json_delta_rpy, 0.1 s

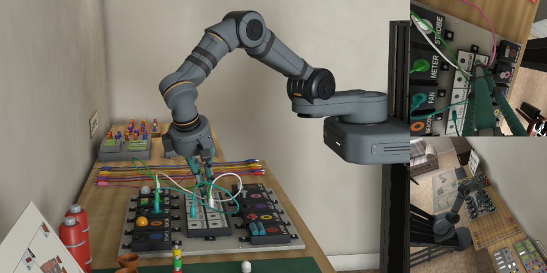R 520 152 57, -21 -37 -91, -46 -78 42, 15. Camera 596 1640 515, -5 -98 -21, -100 6 -3

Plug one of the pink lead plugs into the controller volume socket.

{"arm": {"grip": 0.23}}
